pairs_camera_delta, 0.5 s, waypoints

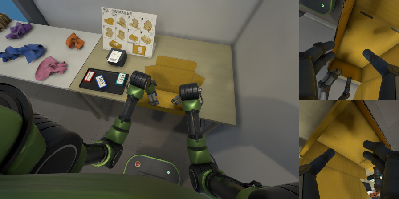R 176 -4 814, -22 29 93, -78 52 -35, 55, tips 0 -37 146, 12 35 146, -12 35 147. L 37 -7 819, 36 60 72, -3 -76 65, 54, tips 0 36 145, 12 -35 146, -12 -35 147. Base. Camera 806, 0 -49 -87

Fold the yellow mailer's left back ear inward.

R: position x=-11 y=+8 z=+34 rotation rx=-1.6 ry=-4.5 rz=-13.1 grip=+1 thumb thumb_x=+0 thumb_y=+0 thumb_z=+0 index index_x=+0 index_y=+0 index_z=+0 middle middle_x=+0 middle_y=+0 middle_z=+0 | L: position x=-107 y=-63 z=+56 rotation rx=+5.5 ry=+3.9 rz=-8.2 grip=+1 thumb thumb_x=+0 thumb_y=+0 thumb_z=+0 middle middle_x=+0 middle_y=-1 middle_z=-1 | base forward=+0 left=+0 turn_left=+0.0
